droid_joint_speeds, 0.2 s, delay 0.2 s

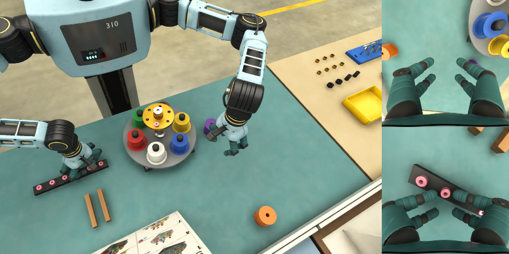R joints 82 62 -109 131 -111 73 -48, 336 -198 7, 0 0 -100, 50 -86 0, 23, tips 19 -20 109, 19 19 109, -19 19 109, -19 -19 109. L joints 89 46 -81 89 -91 98 -127, 522 227 179, 0 0 -100, -98 -18 0, 40, tips 19 28 131, 19 -29 131, -19 -28 131, -19 28 131. Torso joints 727. Base. Camera 751 -51 783, -45 29 -84, 44 89 7

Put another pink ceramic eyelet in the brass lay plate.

[0.00, 0.00, 0.01, 0.00, 0.01, 0.00, -0.01, 0.80, 0.000, 0.000, 0.000, 0.000, 0.000, 0.000, 0.000, 0.000, 0.000, 0.000, 0.000, 0.000, 0.00, -0.01, 0.00, -0.01, 0.00, 0.00, -0.01, 0.64, 0.000, 0.000, 0.000, 0.000, 0.000, 0.000, 0.000, 0.000, 0.000, 0.000, 0.000, 0.000, -0.001, 0.000, 0.000, 0.00]
